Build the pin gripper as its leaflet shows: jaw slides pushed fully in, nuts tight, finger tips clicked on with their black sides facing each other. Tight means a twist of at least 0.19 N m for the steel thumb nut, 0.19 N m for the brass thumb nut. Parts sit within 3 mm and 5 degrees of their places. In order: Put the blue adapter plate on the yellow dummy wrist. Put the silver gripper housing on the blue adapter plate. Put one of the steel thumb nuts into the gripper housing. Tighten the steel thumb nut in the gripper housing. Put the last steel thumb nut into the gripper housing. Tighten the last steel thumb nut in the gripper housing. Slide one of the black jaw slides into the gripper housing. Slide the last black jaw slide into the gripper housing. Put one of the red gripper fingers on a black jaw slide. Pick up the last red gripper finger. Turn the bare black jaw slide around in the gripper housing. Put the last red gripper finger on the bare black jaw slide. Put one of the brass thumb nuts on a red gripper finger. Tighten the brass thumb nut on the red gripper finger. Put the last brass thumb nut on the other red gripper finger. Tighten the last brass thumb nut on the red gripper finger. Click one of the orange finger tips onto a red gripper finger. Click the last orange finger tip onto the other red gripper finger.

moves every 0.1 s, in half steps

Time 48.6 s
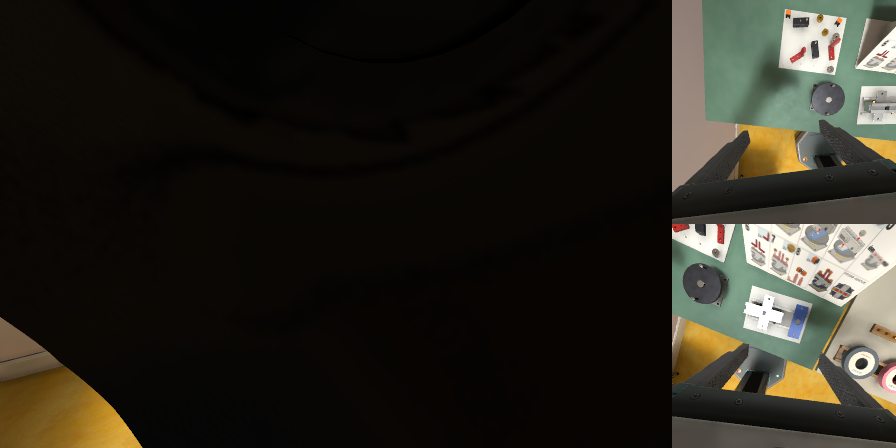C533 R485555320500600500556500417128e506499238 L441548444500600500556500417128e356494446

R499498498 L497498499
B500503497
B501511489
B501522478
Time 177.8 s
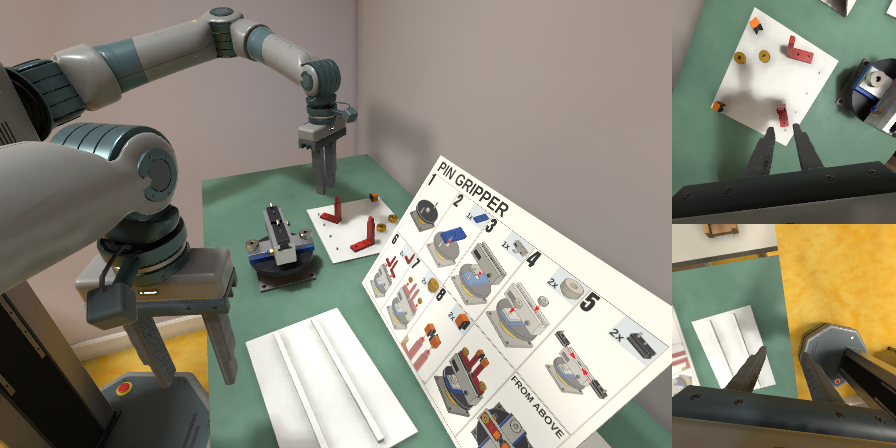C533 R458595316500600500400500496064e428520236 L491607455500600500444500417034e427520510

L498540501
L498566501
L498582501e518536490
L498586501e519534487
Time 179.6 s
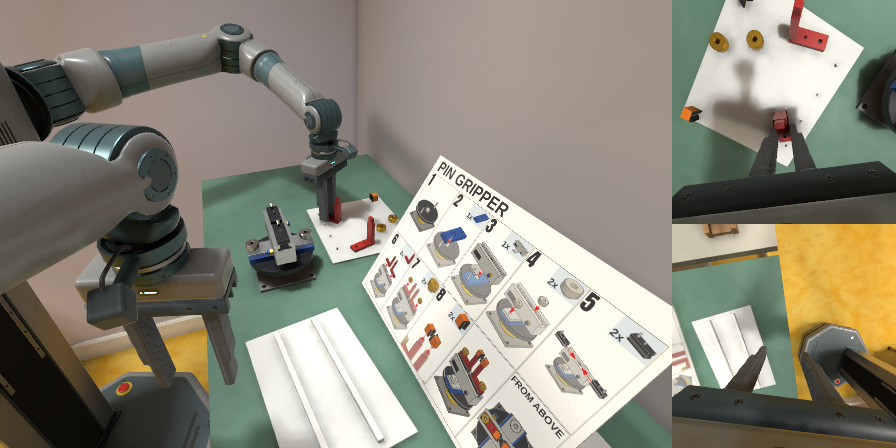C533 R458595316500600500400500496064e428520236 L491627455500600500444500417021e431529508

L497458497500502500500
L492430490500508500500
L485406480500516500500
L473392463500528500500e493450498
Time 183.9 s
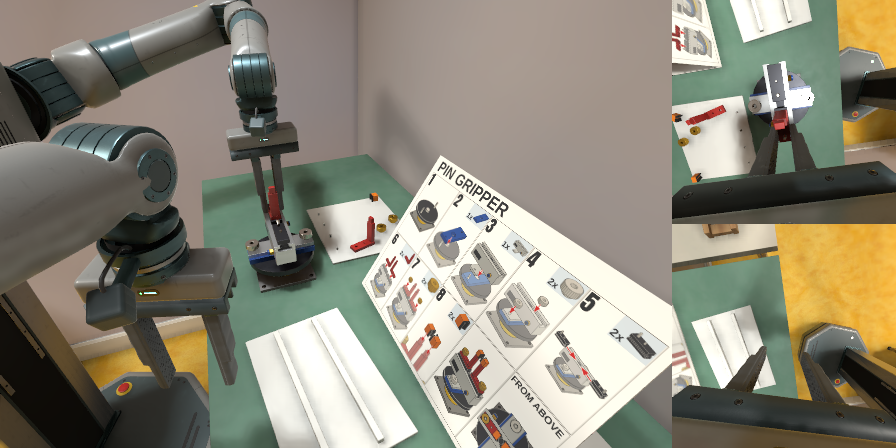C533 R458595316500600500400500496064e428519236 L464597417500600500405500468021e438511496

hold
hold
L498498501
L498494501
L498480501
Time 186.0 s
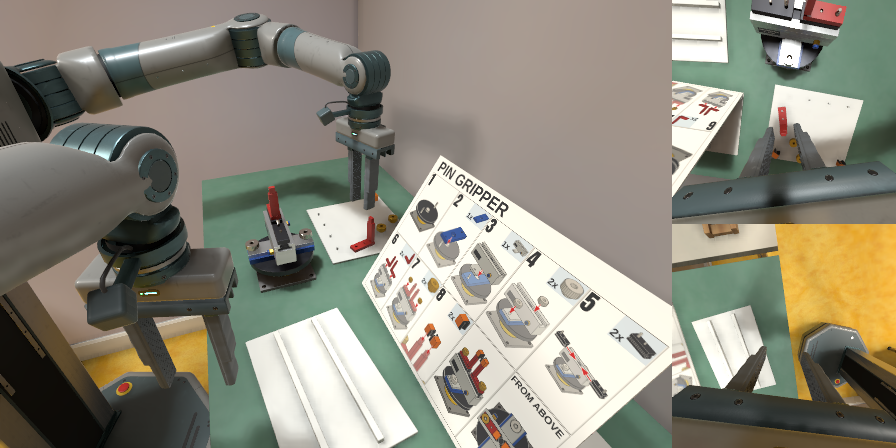C533 R458595316500600500400500496064e428519236 L512600424498600500442499581036e450523481

L507546502
L503528501
L500514500499500498500
hold
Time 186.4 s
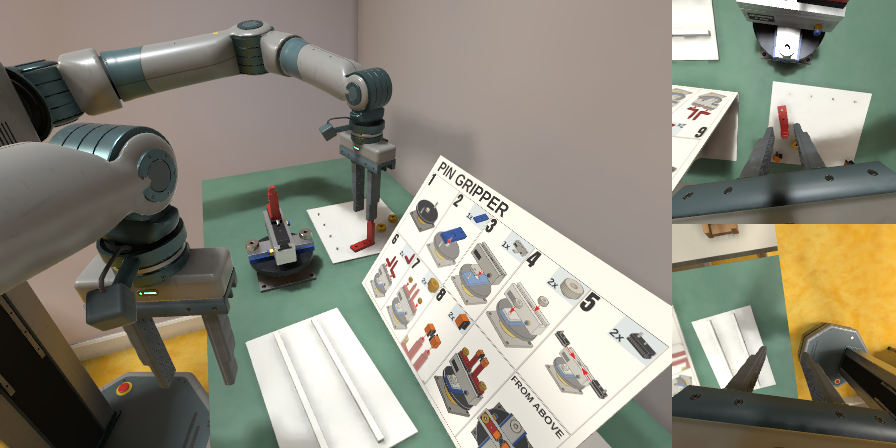C533 R458595316500600500400500496064e428520236 L514606424499600500444499583036e451526480

hold
hold
L498518501
L496540501
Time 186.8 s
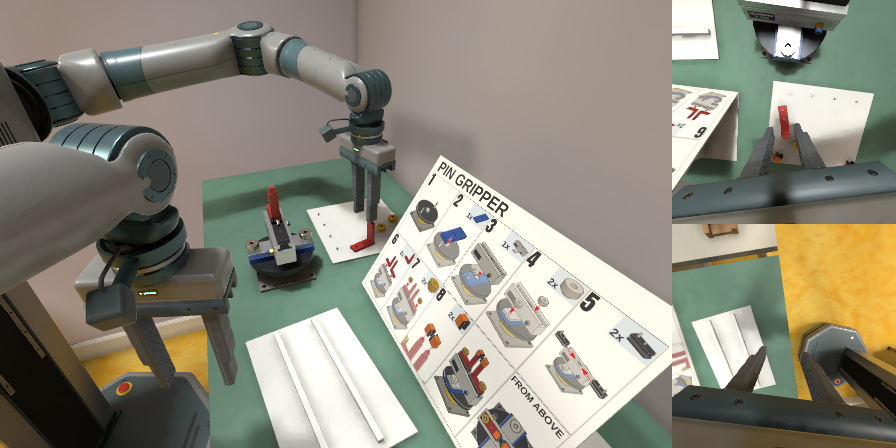C533 R458595316500600500400500496064e428520236 L514608424500600500444500583036e451526480

L496568501
L496584501
L498586501e510548486
L498578501
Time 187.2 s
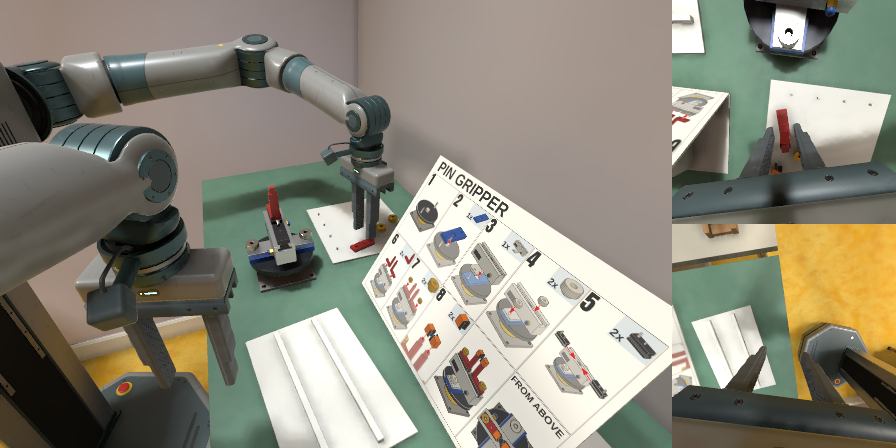C533 R458595316500600500400500496064e428520236 L514620424499600500444500583036e452533480

L498558501
L496542499
L497524499
hold
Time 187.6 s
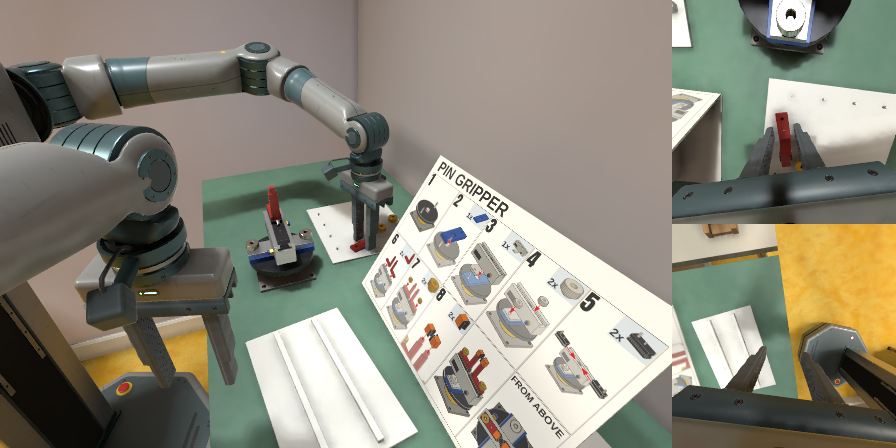C533 R458595316500600500400500496064e428520236 L514627424500600500444500583036e452537479

L498504501
hold
hold
L498498501500500500464
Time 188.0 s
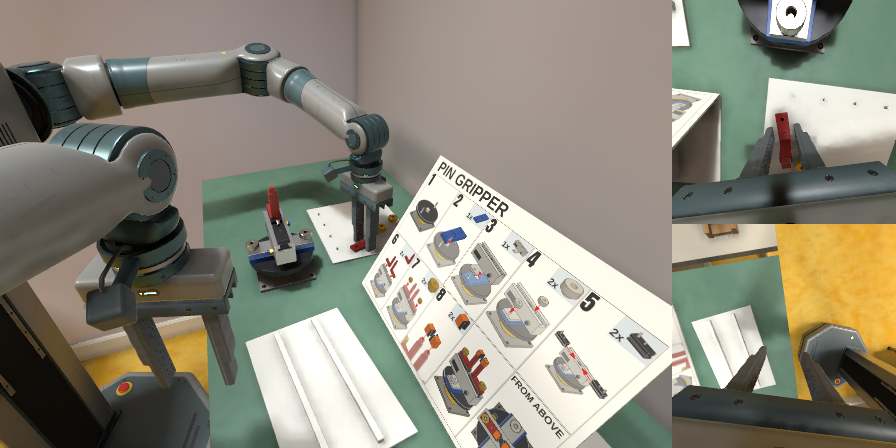C533 R458595316500600500400500496064e428520236 L514628424500600500444500583035e452537479

hold
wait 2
L498494501
L498478501
L496456499500496500500
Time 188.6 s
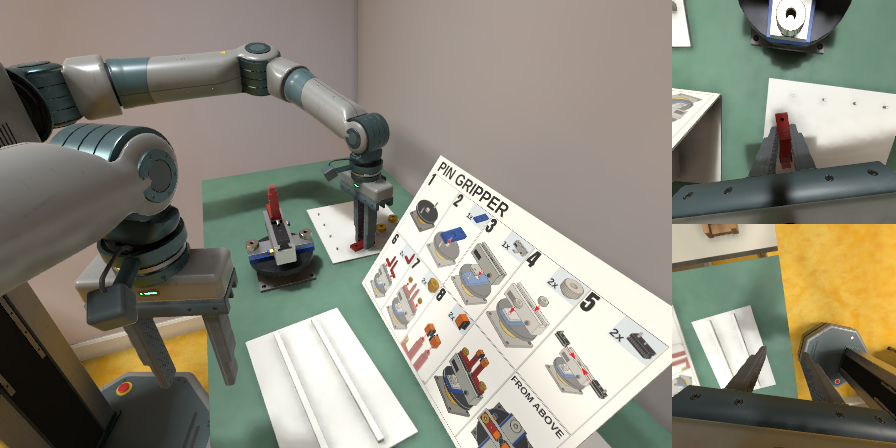C533 R458595316500600500400500496064e428520236 L514626424500600500444500583021e452537479

L487426494500482500500
L475404487500466500500e492444509
L457388476500444500500e490432509
L436384466500426500500e489428510
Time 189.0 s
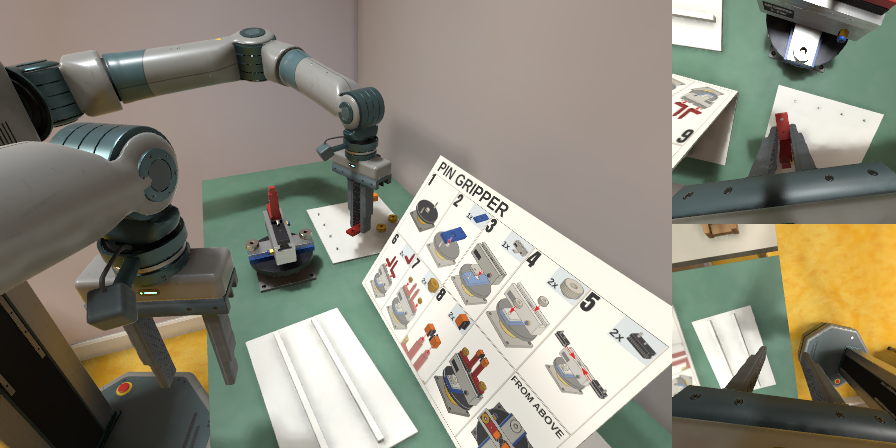C533 R458595316500600500400500496064e428519236 L510612421500600500429500571021e451530481

L420390455500414500500e486428509
L407398448501408502500e487432504
L399408441499404503500e487434500
L392418439499404503500e488436495
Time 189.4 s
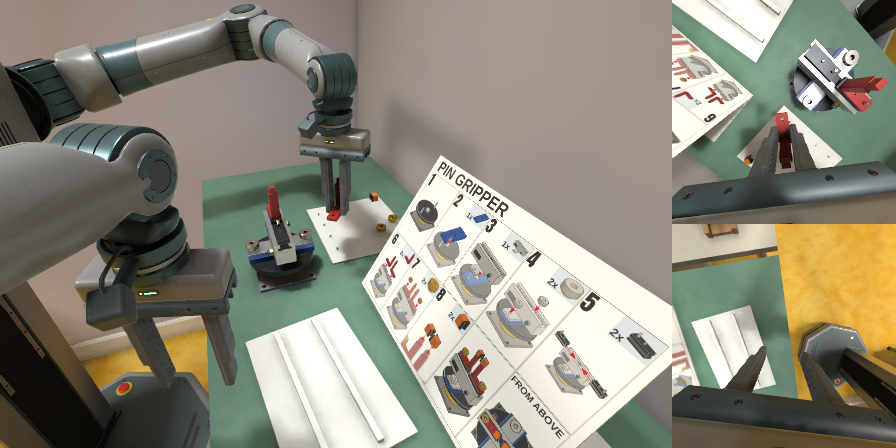C533 R458595316500600500400500496064e428520236 L496597413501600500404501529021e448518483

L387430436499406503500e490438489
L387440436501410502500
L392454439501422502500
L400470444501436502500
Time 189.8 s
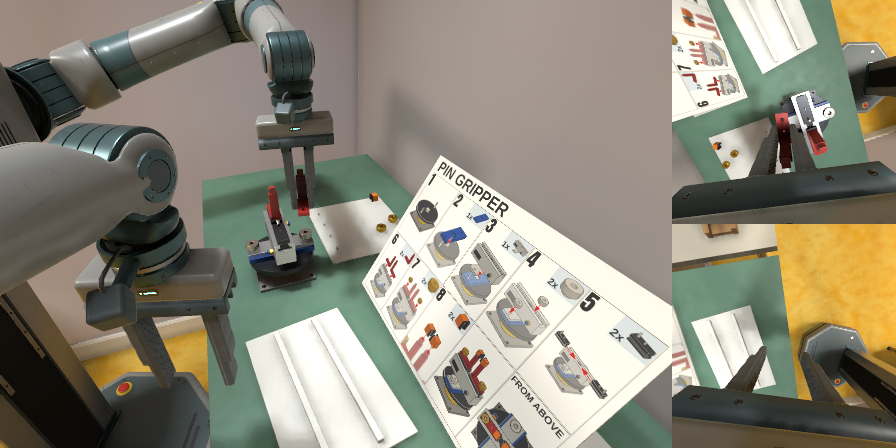C533 R458595316500600500400500496064e428520236 L480588403501600500401501483021e446508481

L417492453499458503500
L436510466499474503500
L460522480
L477526488
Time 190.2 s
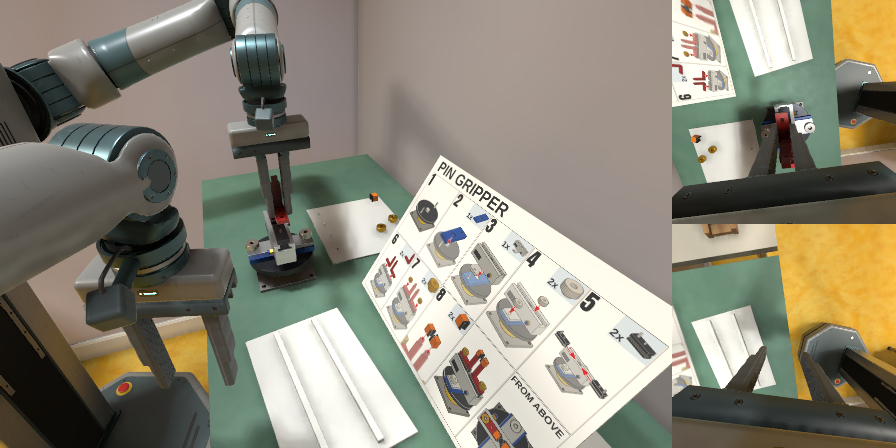C533 R458595316500600500400500496064e428520236 L471589398500600500405500469021e447506478

L490520495
hold
hold
hold
hold
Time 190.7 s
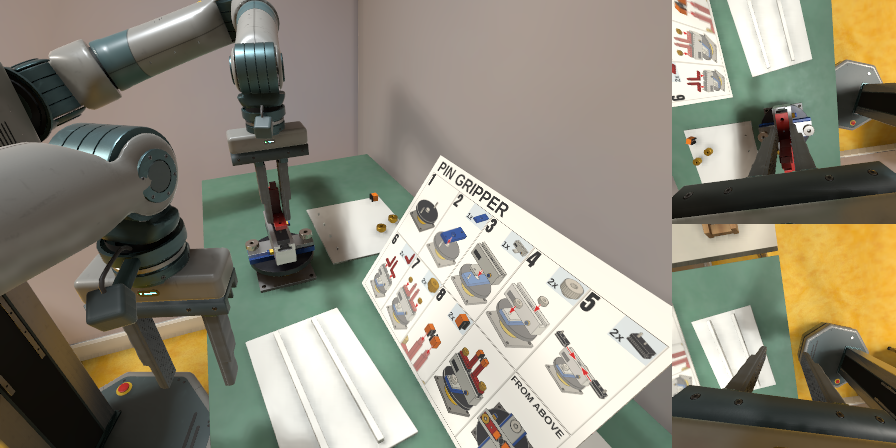C533 R458595316500600500400500496064e428520236 L470591397500600500405500468021e448508478

L499506503
L499512503500498500500e503504497
L499518503
L498518501
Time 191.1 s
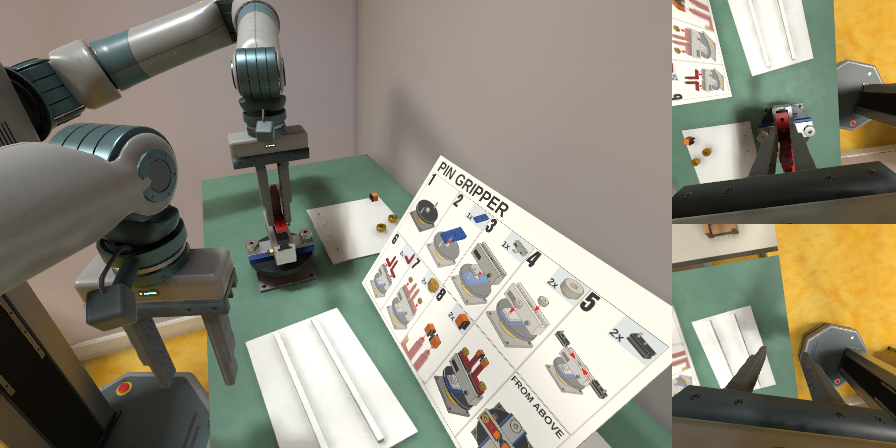C533 R458595316500600500400500496064e428520236 L470593397499600500405499467021e448508478

hold
L496508501
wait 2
L496502501
L498498501
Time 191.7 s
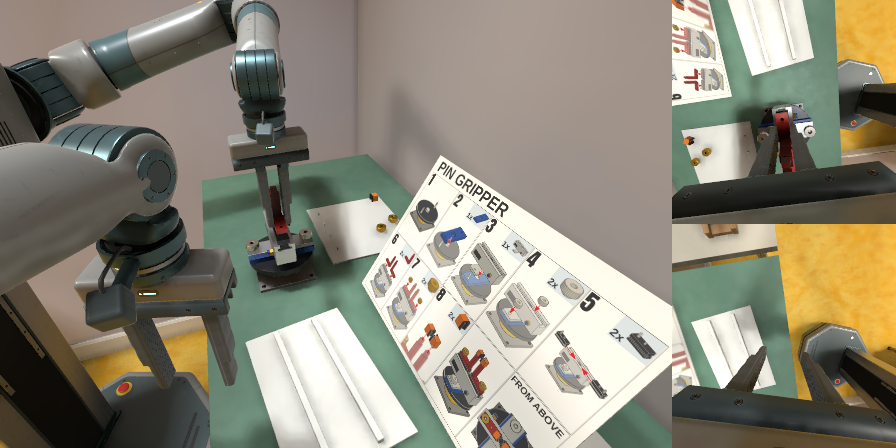C533 R458596316500600500400500496064e428520236 L470594397500600501405500467021e448508477

L497496499
hold
L497500499
L497502499
L498506501
L498508501
hold
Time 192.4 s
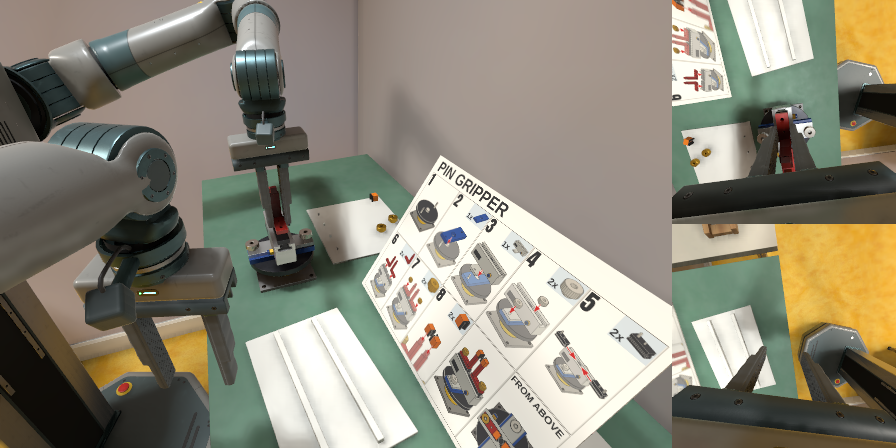C533 R458595316500600500400500496064e428520236 L470594397500600500405500467021e448508477

hold
L498502501
L498498501
L499496503
L499496504
L499500504
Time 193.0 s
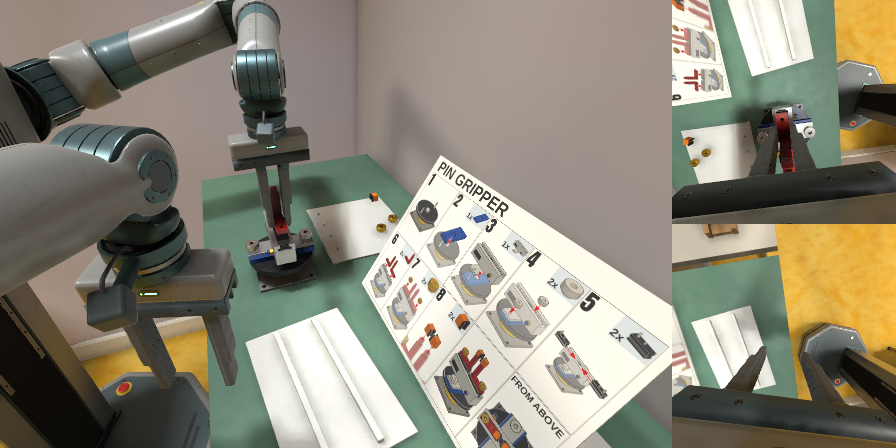C533 R458596316500600500400500496064e428520236 L470594397499600500405499467021e448508477

L497502505
L497506503
L497508503
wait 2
L499502503
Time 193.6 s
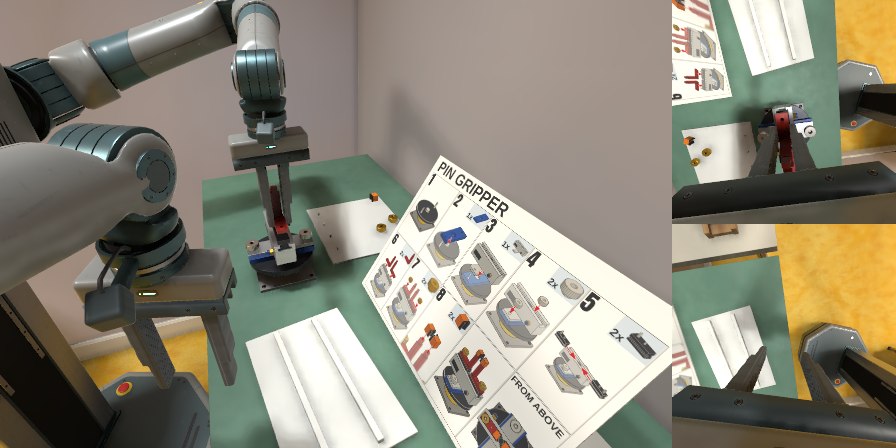C533 R458595315500600500400500496064e428520236 L470594397500600500405500467021e448509478

L498498501
L496496499
L495496497
L493500498
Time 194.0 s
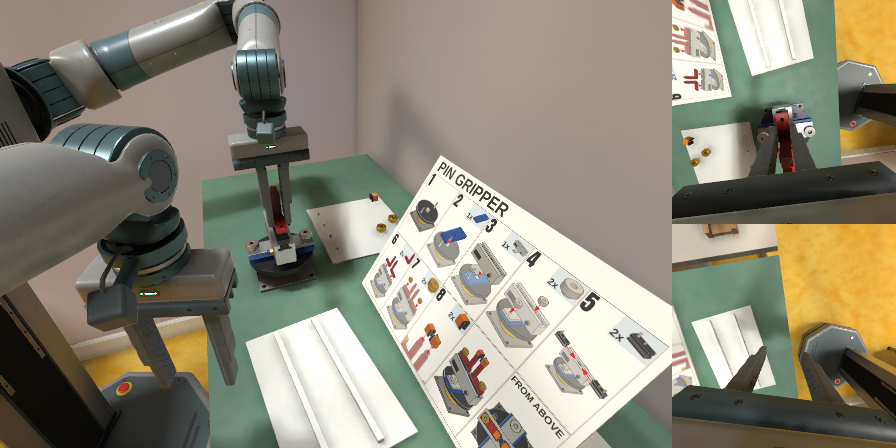C533 R458595316500600500400500496064e428520236 L470594397499600500405499467021e448509478

L495502497
L496506499
L498508501
hold
L498508501
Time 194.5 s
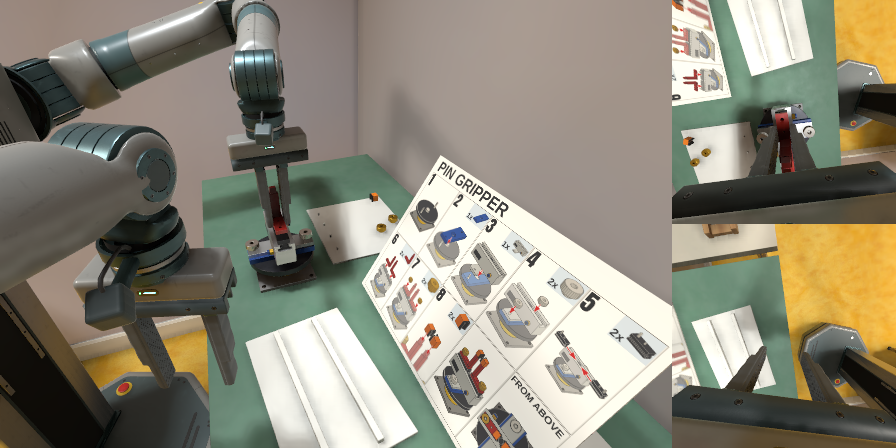C533 R458595316500600500400500496064e428520236 L470594397500600500405500467021e448509477

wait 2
L498502501
L498498501
L497496503
hold
L497500503
